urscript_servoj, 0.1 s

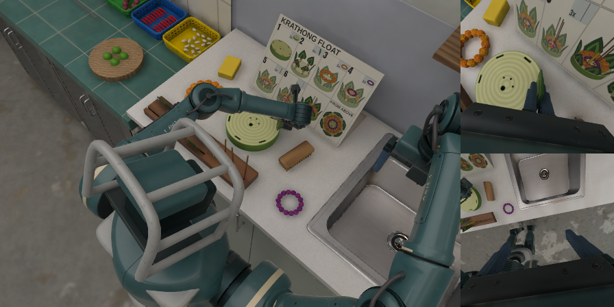R joints -12 146 39 72 -37 115 -159, 371 -305 1456, 0 0 -100, 0 -100 0, 110. L joints 93 2 -118 53 -104 81 -99, 632 128 1000, 30 48 -83, 49 -82 -29, 5. Torso joints 491. Base. Camera -86 -271 2109, 38 34 -86, 66 -75 0
servoj([-0.2082, 2.5555, 0.6827, 1.2557, -0.6531, 2.0092, -2.7702]) # right
rq_move(0) # right
servoj([1.6146, 0.0358, -2.0612, 0.9227, -1.8111, 1.4121, -1.7202]) # left
rq_move(243) # left
set_torso([0.491])
set_base([0.000, 0.000, 0.0000])

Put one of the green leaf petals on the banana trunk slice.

servoj([1.6027, 0.0318, -2.0648, 0.9136, -1.8156, 1.4043, -1.7187]) # left
rq_move(255) # left
